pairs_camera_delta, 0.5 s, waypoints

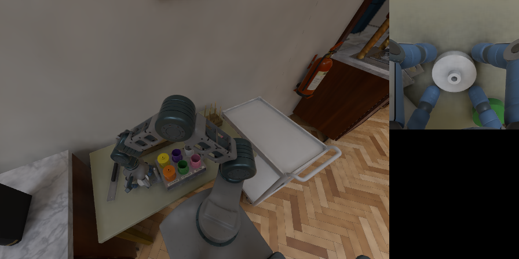R -261 251 751, 0 65 76, -73 -52 45, 64, tips 0 -41 158, 42 0 157, 0 41 157, -41 0 158. Base. Camera 751, 0 -65 -76

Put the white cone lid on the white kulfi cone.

position x=+0 y=+1 z=+2 grip=-16 thumb thumb_x=+0 thumb_y=+9 thumb_z=+0 index index_x=-8 index_y=+0 index_z=+0 middle middle_x=+0 middle_y=-9 middle_z=+0 ring ring_x=+10 ring_y=+0 ring_z=+0 | base forward=+0 left=+0 turn_left=+0.0
